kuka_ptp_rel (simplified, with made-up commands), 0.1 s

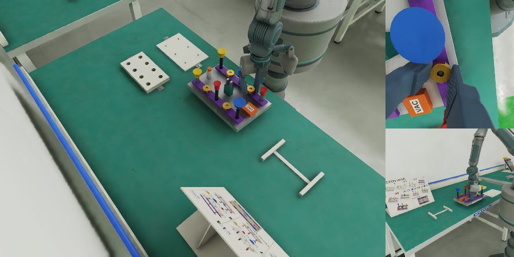R joints -23 37 132 9 12 -47, 380 153 896, -3 2 -100, -87 49 4, 27. Torso joints 281. Base. Camera 941 550 1652, -31 -45 -84, -79 61 -3

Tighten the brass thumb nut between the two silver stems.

GRIP(17.8)
